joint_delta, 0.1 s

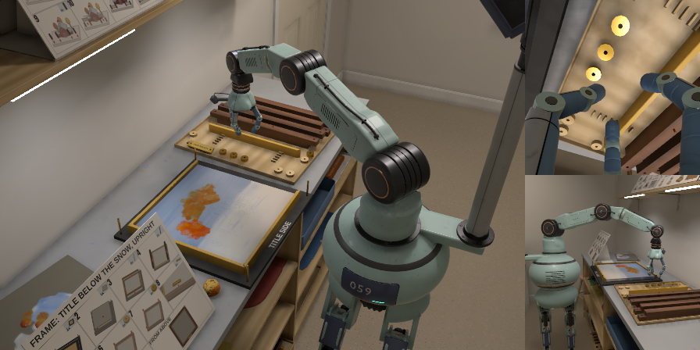R joints 122 70 46 6 68 59, -385 -585 113, 1 0 -100, -100 5 -1, 51, tips 0 -17 147, 36 20 146, -36 21 147. Torso joints 299. Base. Camera 1090 152 1110, -74 -33 -59, -41 91 1

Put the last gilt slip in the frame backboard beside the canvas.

R499498504499498501501t500500500i501500500m500500500 B457500499
